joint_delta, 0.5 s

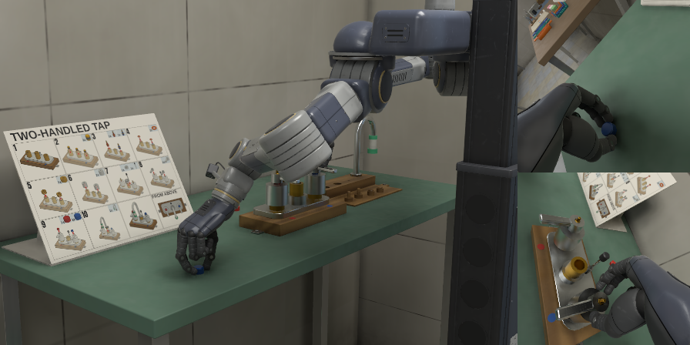R joints 50 92 -98 122 68 -50 32, 400 -73 136, 0 -2 -100, 67 74 -1, 32, tips 15 22 124, 24 69 125, 7 70 125, -10 41 59, -22 41 53. L joints 100 73 -121 120 23 -86 112, 303 440 15, 0 0 -100, -25 -97 0, 18, tips 15 -28 124, 24 -61 125, 6 -61 125, -10 -41 66, -22 -39 60. Torso joints 573. Base. Camera -678 1372 487, 65 -74 -20, -75 -66 0

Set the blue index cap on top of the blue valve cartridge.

R506539566503580469478501t500500500i500500500m500500500r500499506l501498506 L500500500500500500500483t502480494i498509497m499509497r500500497l501500497 B500500500
